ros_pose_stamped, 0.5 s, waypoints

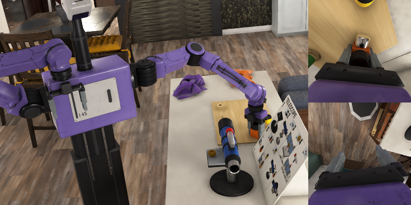R 333 -132 452, 0 0 -100, 0 100 0, 94. L 210 707 27, 0 0 -100, 94 34 0, 46. Base. Camera 1678 -303 1064, -85 30 -43, 38 92 -12
right_pose: {position: {x: 0.3329, y: -0.1323, z: 0.4522}, orientation: {x: -0.001, y: 1.000, z: 0.000, w: 0.000}}
right_gripper: {position: 0.0940}
left_pose: {position: {x: 0.2099, y: 0.7074, z: 0.0274}, orientation: {x: -0.573, y: -0.820, z: -0.002, w: 0.002}}
left_gripper: {position: 0.0459}
base: {forward: 0.0000, left: 0.0000, turn_left: 0.000}

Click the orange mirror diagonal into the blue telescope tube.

right_pose: {position: {x: 0.3337, y: -0.1302, z: 0.4510}, orientation: {x: -0.001, y: 1.000, z: 0.000, w: 0.000}}
left_pose: {position: {x: 0.2147, y: 0.7053, z: 0.1018}, orientation: {x: -0.569, y: -0.823, z: -0.002, w: 0.002}}
left_gripper: {position: 0.0359}
base: {forward: 0.0000, left: 0.0000, turn_left: 0.001}
